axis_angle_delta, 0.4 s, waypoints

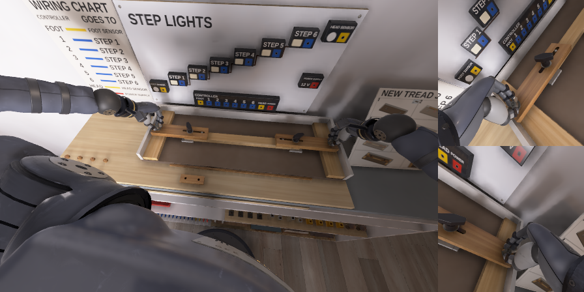R 637 -204 965, 0 0 -100, 97 24 0, 8, tips 15 33 124, 24 55 126, 7 57 125, -10 43 56, -22 42 51. L 399 458 963, 0 0 -100, -100 5 0, 9, tips 16 -32 124, 23 -58 126, 6 -54 124, -10 -40 60, -21 -40 55. Base. Head 26 56. Camera 113 32 1469, 50 25 -83, 44 -90 0

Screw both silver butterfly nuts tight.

right position: 0.1 -0.2 -0.1; rotation: 0.01 -0.01 -1.00 13.9; gripper: 0.0; thumb: 0.2 1.6 -0.5; index: -0.2 -0.7 -0.3; middle: -0.1 -0.6 -0.3; ring: 0.0 0.0 0.0; little: 0.0 0.0 0.0
left position: 0.0 0.0 0.0; rotation: 0.00 0.00 -1.00 13.9; gripper: 0.0; thumb: -0.1 -0.9 -0.3; index: -0.1 0.8 -0.3; middle: 0.0 0.3 -0.2; ring: 0.0 -0.1 -0.3; little: 0.0 -0.1 -0.3
base: 0.0 0.0 0.0
head: -0.2 0.0
